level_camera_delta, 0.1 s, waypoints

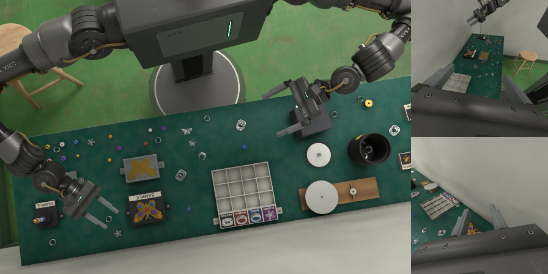R -291 1070 -129, 72 36 -59, -56 -20 -81, 43. L 195 989 171, -82 44 -37, -30 22 93, 110. Base. Camera 1354, 0 99 11, 100 0 0

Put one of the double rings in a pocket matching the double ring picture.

R453620492520539498496 L501500500 B500500501
